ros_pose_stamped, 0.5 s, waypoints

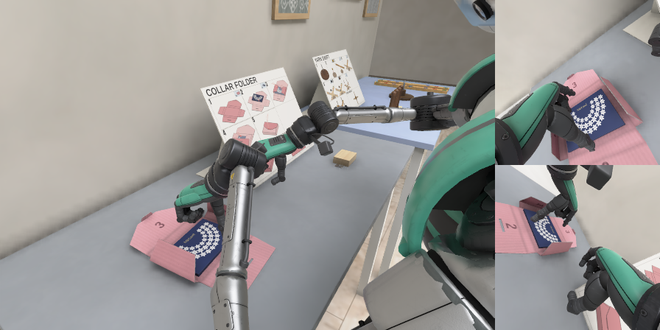R 491 -105 901, 24 4 -97, 71 68 20, 37, tips 15 11 113, 15 83 114, 6 44 74, -10 41 66, -22 39 60. L 515 86 875, 3 0 -100, -99 -12 -3, 72, tips 15 13 123, 15 -106 124, 6 -44 75, -10 -40 68, -21 -39 63. Base. Camera 134 456 1289, 51 -73 -46, -81 -58 1
right_pose: {position: {x: 0.4913, y: -0.1051, z: 0.9014}, orientation: {x: 0.395, y: 0.910, z: 0.067, w: 0.104}}
right_gripper: {position: 0.0372}
right_thumb: {thumb_x: 0.0149, thumb_y: 0.0111, thumb_z: 0.1135}
right_index: {index_x: 0.0151, index_y: 0.0829, index_z: 0.1142}
right_middle: {middle_x: 0.0060, middle_y: 0.0437, middle_z: 0.0744}
right_ring: {ring_x: -0.0098, ring_y: 0.0406, ring_z: 0.0659}
right_little: {little_x: -0.0216, little_y: 0.0393, little_z: 0.0596}
left_pose: {position: {x: 0.5148, y: 0.0862, z: 0.8755}, orientation: {x: -0.749, y: 0.663, z: -0.011, w: 0.008}}
left_gripper: {position: 0.0722}
left_thumb: {thumb_x: 0.0154, thumb_y: 0.0126, thumb_z: 0.1229}
left_index: {index_x: 0.0151, index_y: -0.1056, index_z: 0.1237}
left_middle: {middle_x: 0.0059, middle_y: -0.0437, middle_z: 0.0750}
left_ring: {ring_x: -0.0102, ring_y: -0.0401, ring_z: 0.0680}
left_little: {little_x: -0.0213, little_y: -0.0386, little_z: 0.0626}
base: {forward: 0.0000, left: 0.0000, turn_left: 0.000}

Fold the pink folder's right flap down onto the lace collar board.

right_pose: {position: {x: 0.4901, y: -0.1024, z: 0.9016}, orientation: {x: 0.397, y: 0.910, z: 0.066, w: 0.103}}
right_gripper: {position: 0.0373}
right_thumb: {thumb_x: 0.0156, thumb_y: 0.0113, thumb_z: 0.1135}
right_middle: {middle_x: 0.0060, middle_y: 0.0437, middle_z: 0.0743}
right_ring: {ring_x: -0.0095, ring_y: 0.0404, ring_z: 0.0657}
right_little: {little_x: -0.0212, little_y: 0.0395, little_z: 0.0597}
left_pose: {position: {x: 0.5217, y: 0.1055, z: 0.8909}, orientation: {x: -0.709, y: 0.704, z: -0.030, w: 0.026}}
left_gripper: {position: 0.0469}
left_thumb: {thumb_x: 0.0155, thumb_y: -0.0049, thumb_z: 0.1222}
left_index: {index_x: 0.0152, index_y: -0.0866, index_z: 0.1201}
left_middle: {middle_x: 0.0059, middle_y: -0.0432, middle_z: 0.0739}
left_ring: {ring_x: -0.0103, ring_y: -0.0403, ring_z: 0.0665}
left_little: {little_x: -0.0214, little_y: -0.0387, little_z: 0.0593}
base: {forward: 0.0000, left: 0.0001, turn_left: 0.000}
